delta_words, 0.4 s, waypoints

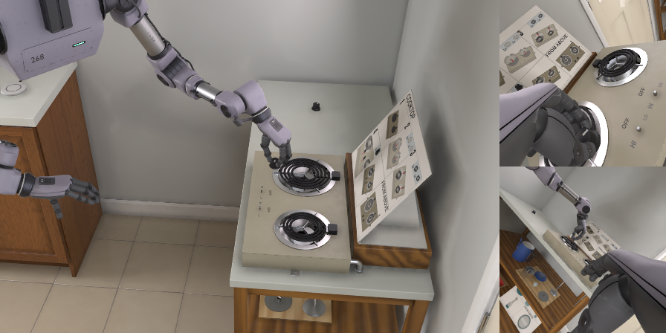R -467 1057 1192, 42 90 5, 87 -42 27, 96, tips 15 -12 123, 26 105 124, 5 106 125, -16 106 122, -40 102 103. L 89 1078 1429, 1 100 -1, -85 1 53, 18, tips 15 -30 124, 22 -62 125, 5 -63 125, -12 -42 56, -28 -40 51. Base. Camera 1219, 1 61 79, 100 -1 0

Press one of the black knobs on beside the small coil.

R right 0 tipleft 1t500500500i500500500m500500500r500500500l500500500 L left 17 up 7 near 54 ccw 36 close 13t504467486i499517494m500517492r500500500l500500500 B500499500
